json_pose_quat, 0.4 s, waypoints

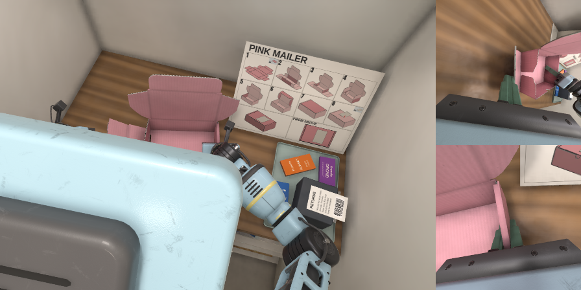R 552 -187 24, 57 10 -82, 8 -99 -6, 9. L 512 155 99, 35 -57 -75, -17 -82 55, 0. Base. Camera 117 -156 915, 44 -4 -90, 5 -100 6
{"right": {"position": [0.552, -0.187, 0.024], "rotation": [0.042, -0.953, -0.031, -0.299], "gripper": 0.009}, "left": {"position": [0.512, 0.155, 0.099], "rotation": [0.299, 0.934, -0.027, 0.195], "gripper": 0.000}, "base": [0.000, 0.000, 0.000]}

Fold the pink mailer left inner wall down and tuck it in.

{"right": {"position": [0.551, -0.185, 0.015], "rotation": [-0.004, -0.952, -0.051, -0.303], "gripper": 0.000}, "left": {"position": [0.521, 0.088, 0.100], "rotation": [0.346, 0.922, -0.026, 0.171], "gripper": 0.049}}
